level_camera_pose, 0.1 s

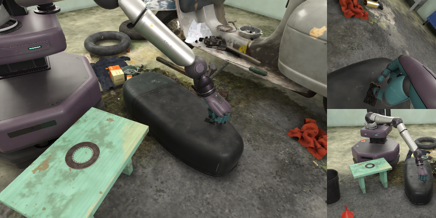R 219 563 569, -2 100 1, 86 2 -51, 7, tips 15 31 124, 16 61 124, 6 43 74, -9 41 65, -22 39 59. Camera 717, 2 66 75, 100 -2 0
R555641392498600501586502449007t500500500i500500500m500500500r500500500l500500500

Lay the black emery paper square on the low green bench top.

R554641392498600501586502449014t499496500i498506502
